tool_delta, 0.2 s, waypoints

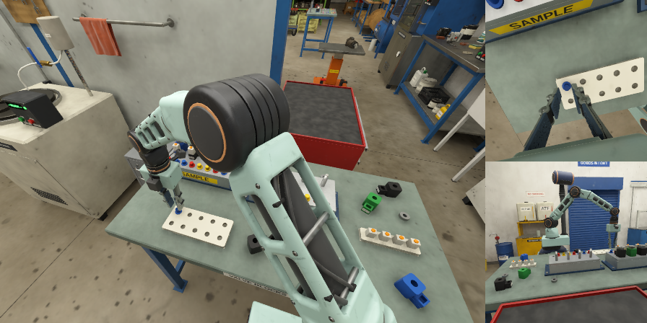R -235 572 390, 1 100 -1, 96 -1 -29, 28. Base. Head 17 44. Camera 640, 0 69 72, 100 0 0

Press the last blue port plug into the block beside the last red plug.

R501502506501500500499 B500500500
